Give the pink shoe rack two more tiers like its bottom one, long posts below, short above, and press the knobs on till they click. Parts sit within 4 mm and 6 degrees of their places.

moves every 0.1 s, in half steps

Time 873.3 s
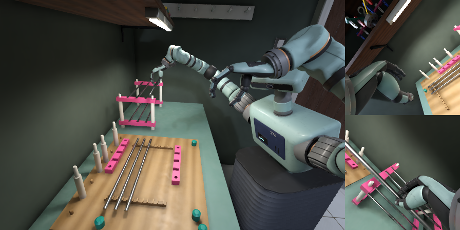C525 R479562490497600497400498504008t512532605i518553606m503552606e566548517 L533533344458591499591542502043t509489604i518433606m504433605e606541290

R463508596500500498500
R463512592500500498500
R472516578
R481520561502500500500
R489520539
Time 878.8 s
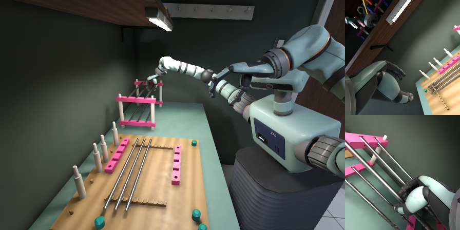C525 R468580515500600497400500505023t510520604i518556606m503557606e563555518 L533533344458591499591542502043t509489604i518433606m504433605e606541290

R504480498t503494501i500508500m500508500
R504464496t503493500i500509500m500509500
R510452479500502500500t501494500
R517448457502506500500
R525454432502508500500
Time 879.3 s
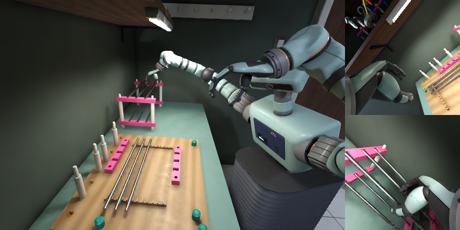C525 R471570509500600498400500508039t513514605i518566606m503566606e563552516 L533533344458591499591542502043t509489604i518433606m504433605e606541290

R533464410500510500500
R535474400500514498500e505480490
R536484398500516498500e497476484
R536494396500516500500e491478481
R536502398500516500500
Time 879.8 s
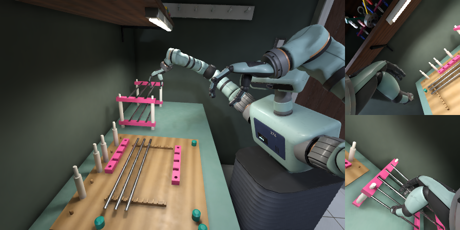C525 R480566481499600499402500521040t513513605i518566606m503566606e565546515 L533533344458591499591542502043t509489604i518433606m504433605e606541290

R535512400500516498500
R535524402500516498500
R533538406500514500500
R530548414500514500500
R525556432500512498500
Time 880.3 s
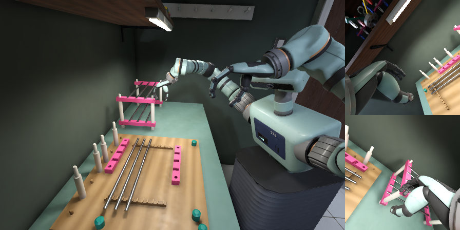C525 R489577456500600500406499535040t513513605i518566606m503566606e560542507 L533533344458591499591542503043t509489604i518433606m504433605e606540290

R520560447498510498500e478494470
R517546457498506500500
R515526465500504500500
R510510479
hold
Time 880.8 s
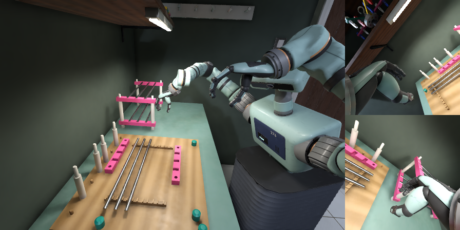C525 R492587446500600500408500540040t513513605i518566606m503566606e556540501 L533533344458591499591542502043t509489604i518433606m504433605e606540290

hold
hold
hold
hold
R502496502
hold
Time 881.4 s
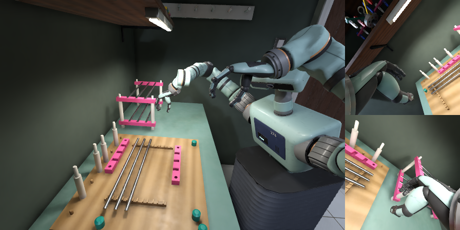C525 R492587447500600500408500539040t513513605i518566606m503566606e556540501 L533533344458591499591542503043t509489604i518433606m504433605e606540289

R502498502
hold
hold
R502496500 B501500500
B507498500
B519495499
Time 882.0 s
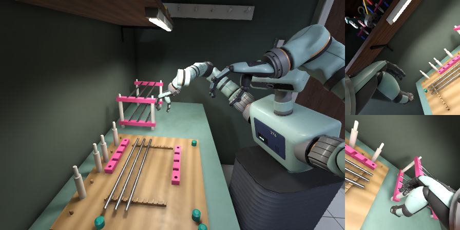C525 R492586447500600500408500539040t513513605i518566606m503566606e554541501 L533533344458591499591542502043t509489604i518433606m504433605e604540290

B532492499
B542489499
B549487498
B551486498
B549487498
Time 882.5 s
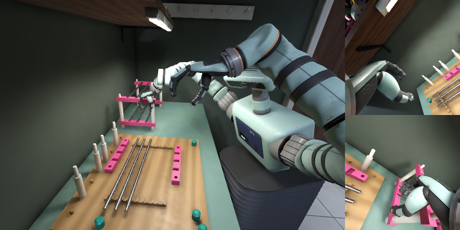C525 R466587449501600500408501540040t513513605i518566606m503566606e531541503 L506533346458591500591542502043t509489604i518433606m504433605e579541291

B544488499
B535491499
B523494499
B510497499
hold
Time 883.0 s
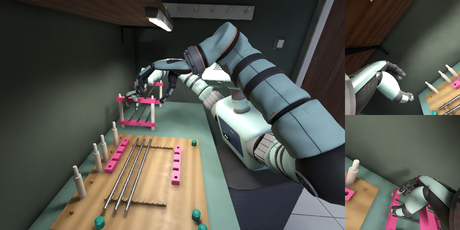C525 R449587451501600500409501540040t513513605i518566606m503566606e515540505 L489533348458591500591542502043t509489604i518433606m504433605e563540292

hold
hold
hold
hold
hold
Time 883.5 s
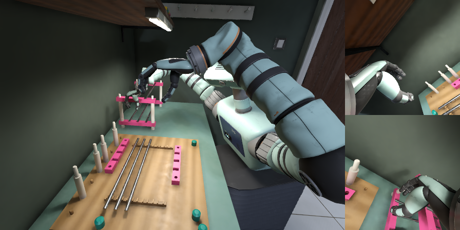C525 R450587451500600500409500540040t513513605i518566606m503566606e514541504 L490533348458591500591542502043t509489604i518433606m504433605e562541293

hold
R495496482 L506496500
R481496460
R470496442
R463492427
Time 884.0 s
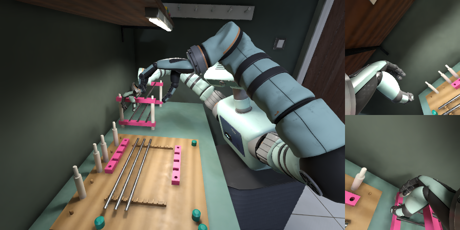C525 R447586445500600500409500540040t513513605i518566606m503566606e510539496 L490533348458591500591542502043t509489604i518433606m504433605e562541292

R460486419
R460482419
R465486427
R472494440
R483506463
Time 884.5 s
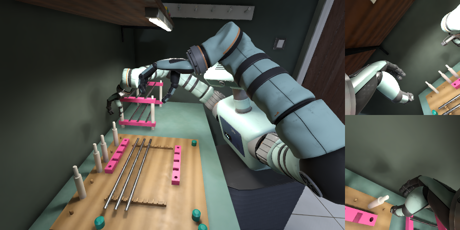C525 R436584422501600500409501541040t513513605i518566606m503566606e502540474 L490533348458591500591542502043t509489604i518433606m504433605e562540292

R491514481
R498508494
hold
hold
hold
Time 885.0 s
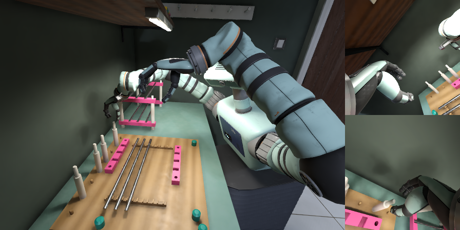C525 R434586420500600500409500540040t513513605i518566606m503566606e501541471 L490533348458591500591542502043t509489604i518433606m504433605e563540292

hold
R500512502
R500530504
R500546504
R500554504500500502500
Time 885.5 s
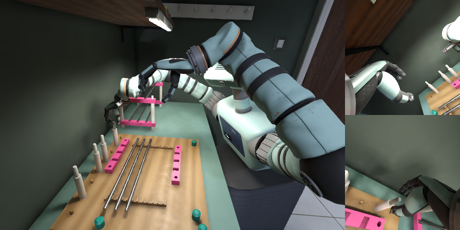C525 R434595420500600500409500540040t513513605i518566606m503566606e500544472 L490533348458591500591542502043t509489604i518433606m504433605e563540292

R502554502
R504546502
R504536502
R502524500498500500500
R502510500
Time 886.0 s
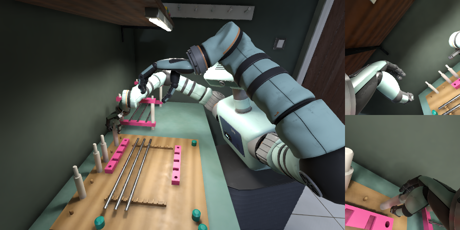C525 R434606420500600500409500541040t513513605i518566606m503566606e497549473 L490533348458591500591542502043t509489604i518433606m504433605e563540292

hold
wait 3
Rt501507500i501497500m500497501
Ri501497501
Rt501507500
Rt501507500i500497501m500497501
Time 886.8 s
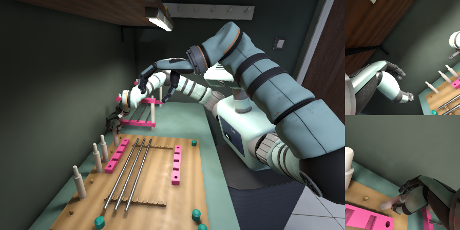C525 R434606420500600500409500540031t514519605i519563606m503563607e497549473 L490533348458591500591542502043t509489604i518433606m504433605e563540292

Rt501507500m500497501
Ri500497501
Ri500497500m500496500
Ri500496500m500496500
Ri500495500m500496500
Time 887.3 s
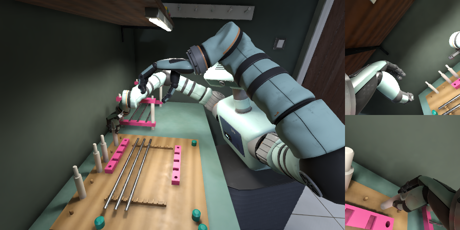C525 R434606420500600500409500540020t515526605i519559607m503559607e497549473 L490533348458591500591542502043t509489604i518433606m504433605e563540292

Ri500495500m500495500
Ri500495499m500495499
Ri499494499m500495499
R502494502t499501500i499494499m500494498
R502482502t498501500i499494499m500494498
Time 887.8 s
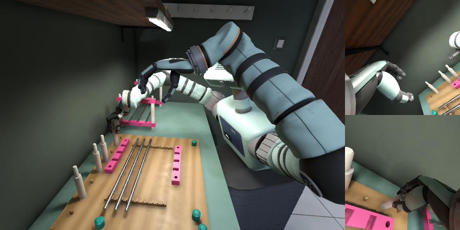C525 R434606420500600500409500540017t514524605i518553607m503553607e497549473 L490533348458591500591542502043t509489604i518433606m504433605e563540292

R502466502t498501499i499494498m500494497
R501446508500498500500t498502499m500494497
R501432518500496500500t498503499
R499422538500492500500t499508499m500496499
R498418554500488500500e519478538
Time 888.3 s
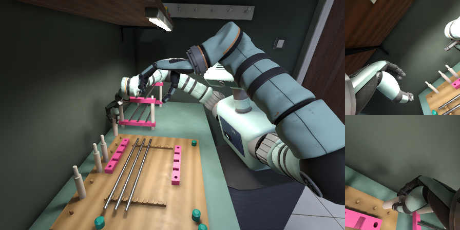C525 R433593423500600499408500538016t512520605i517549606m503550605e500544477 L490533348458591500591542502043t509489604i518433606m504433605e563540292

R497418564502486500500
R497420568502486500500
R495422570500484500500
R495424572500484500500
R495428574500484500500
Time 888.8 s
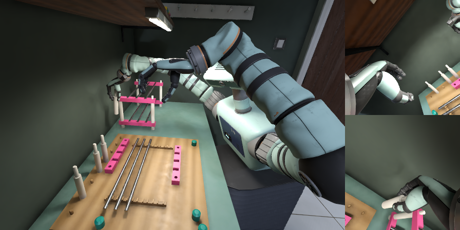C525 R431569443500600500403500523016t512522606i517550606m503550606e507540490 L490533348458591500591542502043t509489604i518433606m504433605e562541292

R494430576500484500500
R494432578502484500500
R496436578502486500500
R497448570500490500500
R498464558500492500500
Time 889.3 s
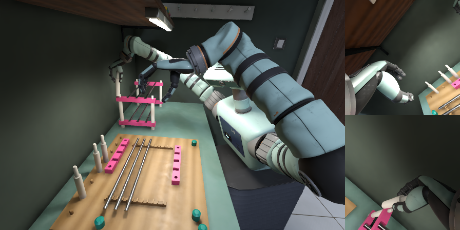C525 R429552464500600500400500509016t512522606i517550606m503550606e510539497 L490533348458591500591542502043t509489604i518433606m504433605e562541292

R499484542
R500498528502498502500
R501500514
hold
R502496498500500500500
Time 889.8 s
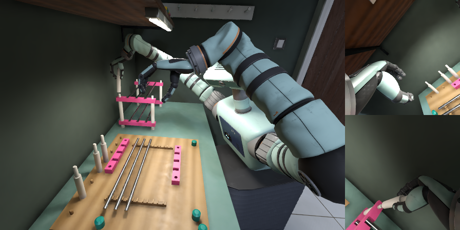C525 R428551471500600500400500507016t512522606i517550606m503550606e511540499 L490533348458591500591542502043t509489604i518433606m504433605e562541292

hold
hold
R504498500
hold
hold
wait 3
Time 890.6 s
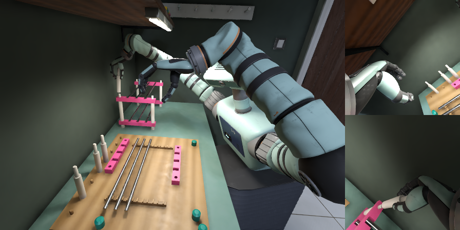C525 R428551470500600500400500507016t512522606i517550606m503550606e511540499 L490533348458591500591542502043t509489604i518433606m504433605e562541292

R502498498500500498500
R500500498500500494500
R498504496501500490500
R498506494501500490500
R500504496500500494500
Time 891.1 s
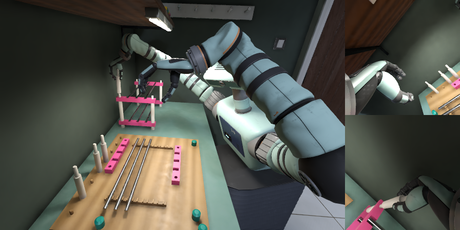C525 R427552470506600501400506507016t512522606i517550606m503550606e509540495 L490533348458591500591542502043t509489604i518433606m504433605e562541293

R502500498500500496500
R504502500
R504504500
R504508500
R502510500e500504502
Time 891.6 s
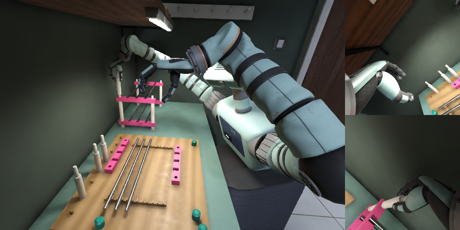C525 R427554469508600501401508507016t512522606i517550606m503550606e509541495 L490533348458591500591542502043t509489604i518433606m504433605e562541292

R502512500e500502502
R504512500
R504510500
R502506500
hold
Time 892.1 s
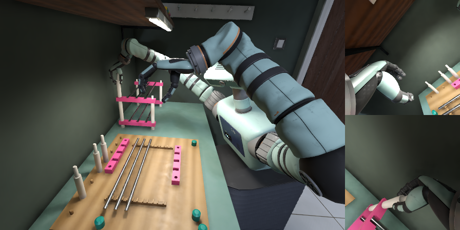C525 R427558469508600501401508507016t512522606i517550606m503550606e509541497 L490533348458591500591542502043t509489604i518433606m504433605e563540292

R504498500
hold
hold
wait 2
Rt499494500i499503500m500503500
Rt498491500
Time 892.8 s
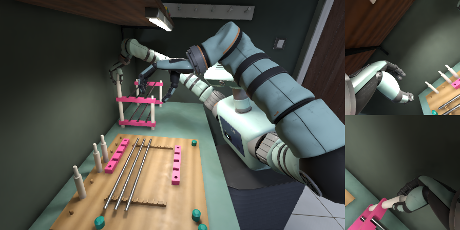C525 R427558469508600501401508507017t512521606i517550606m503551606e509542497 L490533348458591500591542502043t509489604i518433606m504433605e563540292

Rt499491500m501503500
Rt499491500i500503500m501503500
Rt499494499m501503499
Rt499495499i501503500
Rt499497499i501503500m500503500
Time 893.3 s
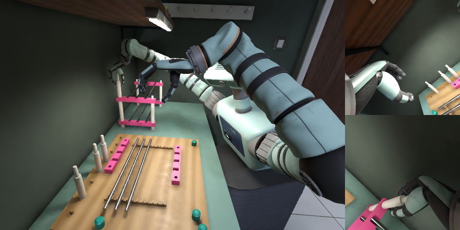C525 R427558469508600501401508507032t510510605i517554606m504555605e509542497 L490533348458591500591542502043t509489604i518433606m504433605e563540292

Rt499500499m500503500
Ri500503500m500503500
Rt500502500i500503500m500503500
Rt500501500m500504500
Rt500501500i500503500m500504500
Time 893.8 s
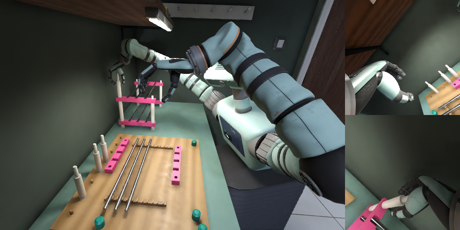C525 R427558469508600501401508507037t510510604i517559606m504560605e509542497 L490533348458591500591542502043t509489604i518433606m504433605e563540292

R502496496t503504500i500506500m500506500
R501494484t503503500i500506500
R500488468
R500484448
R503484432
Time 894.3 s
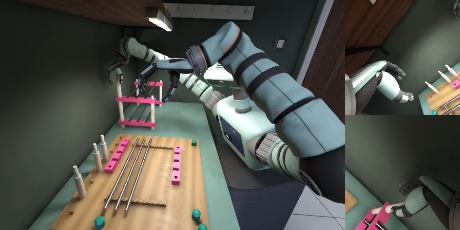C525 R427557464508600501401508507040t512513604i517565606m504565605e508540492 L490533348458591500591542502043t509489604i518433606m504433605e563540292

R522492419
R543504411500500502500
R553516412
R552524414498500504500e505486488
R547532411e499490480
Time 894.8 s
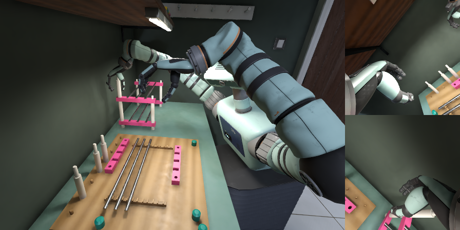C525 R437560439506600501400506507040t512513604i517565606m504566605e508536488 L490533348458591500591542502043t509489604i518433606m504433605e563540292

R539536411498500502500
R521542409500498502500
R505546410500498504500
R491546411498500504500
R478546412498500504500
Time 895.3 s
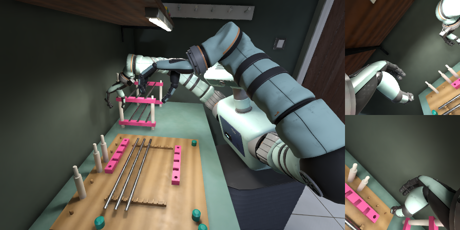C525 R441572413503600501400503507040t512513604i517565606m504566605e504537474 L490533348458591500591542502043t509489604i518433606m504433605e563540292

R468544413
R464542417500500504500
R469532428
R478524442498500504500
R488522467
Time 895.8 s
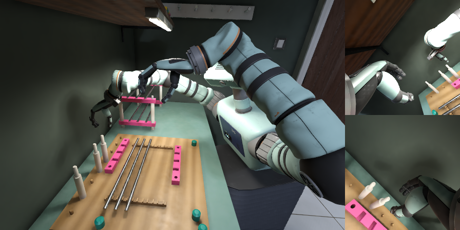C525 R432583391501600500400501507040t512513604i517565606m504566605e500546451 L490533347458591500591542502043t509489604i518433606m504433605e563540292

R497522490
R500512500
hold
R502498502
hold
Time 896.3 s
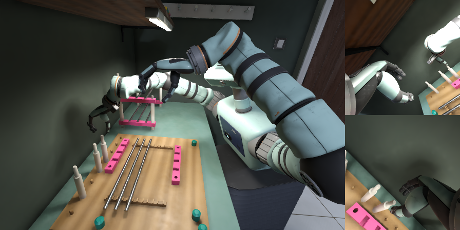C525 R432587389500600500400500507040t512513604i517565606m504566605e499549449 L490533348458591500591542502043t509489604i518433606m504433605e563540292

hold
R502496504
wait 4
R504496504
hold
hold
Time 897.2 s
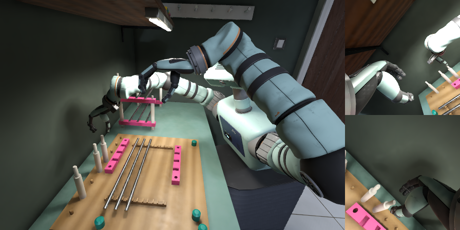C525 R431587389500600500400500507040t512513604i517565606m504566605e499548450 L490533348458591500591542502043t509489604i518433606m504433605e563540292

R504498504
hold
hold
R502512502
R502528504
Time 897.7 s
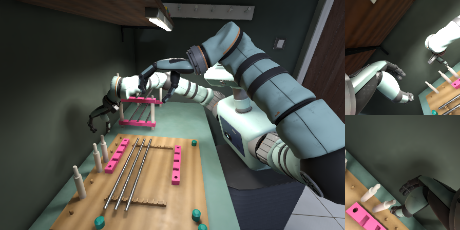C525 R432588390500600500400500507040t512513604i517565606m504566605e499549450 L490533348458591500591542502043t509489604i518433606m504433605e563540292

R502544504e492516501
R502554504
R504552504
R504546504
R504534502
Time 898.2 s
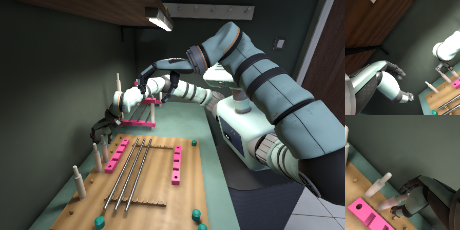C525 R431602390500600500400500507040t512513604i517565606m504566605e496553452 L490533348458591500591542502043t509489604i518433606m504433605e562541293

R504522502
R502510502
hold
hold
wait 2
Rt501507500i501497500m500497501
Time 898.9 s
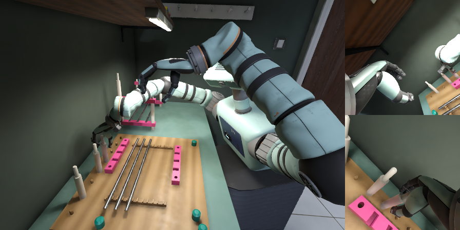C525 R431606390500600500400500507040t512513604i517565606m504566605e496555452 L490533348458591500591542502043t509489604i518433606m504433605e562541293

Ri502497501m499497501
hold
Rt501507500i501497501m499497501
Rt501507500m500497501
Rt501507500i499497500
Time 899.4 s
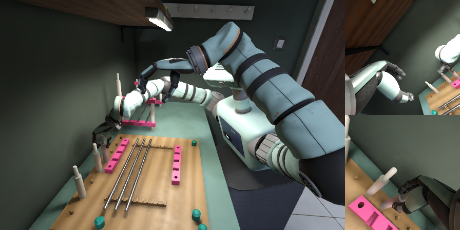C525 R431606390500600500400500507025t514523605i519561607m503561607e496555452 L490533348458591500591542502043t509489604i518433606m504433605e562541293

Ri499497500m500497500
Rt500502500i499497500m500496500
Ri500497500m500496500
Ri500496500m500496500
Ri500496500m501496499
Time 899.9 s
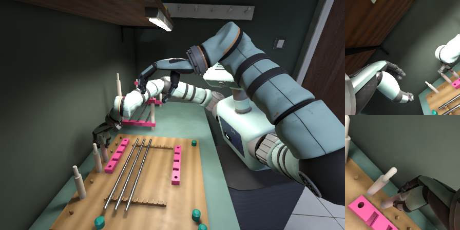C525 R431606390500600500400500507018t514526605i519557607m503556607e496555452 L490533348458591500591542502043t509489604i518433606m504433605e562541293

Ri500496500m501495499
R504494502t500502499i500495499
R504482502t499503499m500496499
R502466502t499504499m500495499
R504448506t499507499
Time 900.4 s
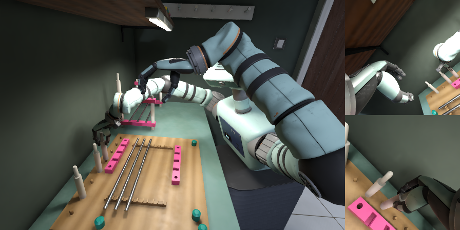C525 R431602390500600500400500507016t514524605i519554607m503553607e496553452 L490533348458591500591542502043t509489604i518433606m504433605e562541293

R509434515500502502500t499509498
R521430536500506502500m500497499
R536430555500510500500
R543436569500510498500e520452558
R545442575500512498500
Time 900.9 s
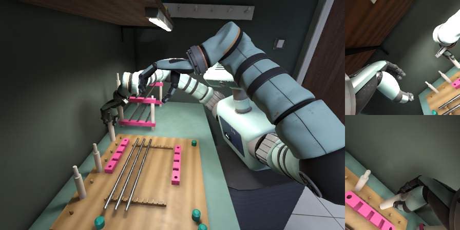C525 R439583403499600499401500514016t513525605i519554607m503553607e501542464 L490533348458591500591542502043t509489604i518433606m504433605e562541292

R545446575502514500500
R546450578502514500500
R546452578500514498500
R546452578500514498500
R548452580502516498500
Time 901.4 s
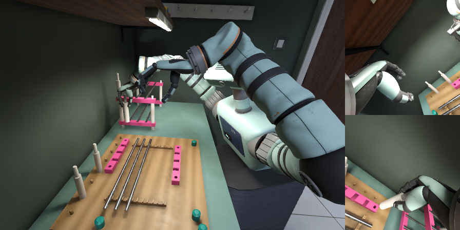C525 R451570424499600500404499527016t513525605i519554607m503553607e510532483 L490533348458591500591542502043t509489604i518433606m504433605e563541292

R548452580502516498500
R548454580500516498500e526504560
R548456580500514498500e516520559
R546458580502514498500e516524557
R546458580502514498500e524516552
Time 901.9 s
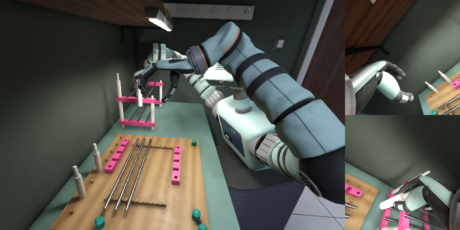C525 R464559446499600500408499540016t513525605i519554607m503553607e518533500 L490533348458591500591542502043t509489604i518433606m504433605e562541292

R548458582502512498500e536506551
R550460580502512498500e541504547
R545468570502510498500e531512540
R534478557502506500500e522516532
R523488540500504500500e516512523
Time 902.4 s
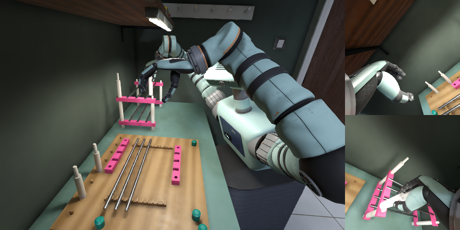C525 R474551465499600500412499547016t513525605i519554607m503553607e528536514 L490533348458591500591542502043t509489604i518433606m504433605e562541292

R518498527500504498500
R511500515
hold
hold
hold
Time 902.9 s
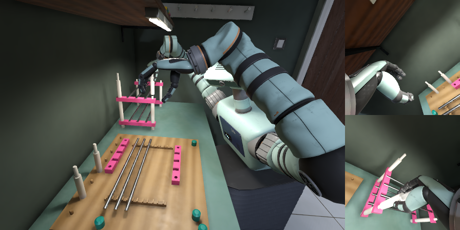C525 R476551467500600500412500548016t513525605i519554607m503553607e530537516 L490533348458591500591542502043t509489604i518433606m504433605e562541292

hold
R504496500
hold
R504500498504500502500
R502504496506500502500
R502504496
R502502498502500500500
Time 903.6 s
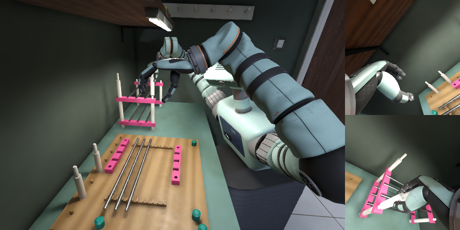C525 R476552467499600503412498548016t513525605i519554607m503553607e530537516 L490533348458591500591542502043t509489604i518433606m504433605e562541292

R504504498
R504506498
R502506500
R502508500
R504512500
